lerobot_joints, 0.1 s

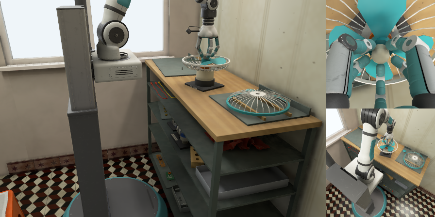R joints -10 18 109 0 54 -4, 549 83 1074, 0 0 -100, 97 24 0, 39, tips 0 -27 146, 26 -8 147, 16 22 147, -16 22 147, -26 -9 147. Torso joints 742. Base. Camera -49 -1188 1359, 25 88 -40, 96 -27 0
{"j1.pos": -9.6, "j2.pos": 17.5, "j3.pos": 108.6, "j4.pos": -0.1, "j5.pos": 53.6, "j6.pos": -4.0, "grip.pos": 25, "thumb_x.pos": 0.0, "thumb_y.pos": -27.4, "thumb_z.pos": 146.3, "index_x.pos": 25.9, "index_y.pos": -8.3, "index_z.pos": 146.6, "middle_x.pos": 16.3, "middle_y.pos": 22.5, "middle_z.pos": 146.6, "ring_x.pos": -16.5, "ring_y.pos": 22.2, "ring_z.pos": 146.8, "little_x.pos": -26.2, "little_y.pos": -9.1, "little_z.pos": 146.6, "t1.pos": 741.8, "forward.pos": 0.0, "left.pos": 0.0, "turn_left.pos": 0.0}

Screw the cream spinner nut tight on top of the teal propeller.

{"j1.pos": -9.6, "j2.pos": 17.5, "j3.pos": 108.7, "j4.pos": 0.0, "j5.pos": 53.6, "j6.pos": -30.5, "grip.pos": 25, "thumb_x.pos": 0.0, "thumb_y.pos": -26.8, "thumb_z.pos": 146.0, "index_x.pos": 25.5, "index_y.pos": -8.5, "index_z.pos": 146.2, "middle_x.pos": 16.3, "middle_y.pos": 22.3, "middle_z.pos": 146.7, "ring_x.pos": -16.5, "ring_y.pos": 22.1, "ring_z.pos": 146.8, "little_x.pos": -26.1, "little_y.pos": -9.0, "little_z.pos": 146.6, "t1.pos": 741.8, "forward.pos": 0.0, "left.pos": 0.2, "turn_left.pos": 0.0}
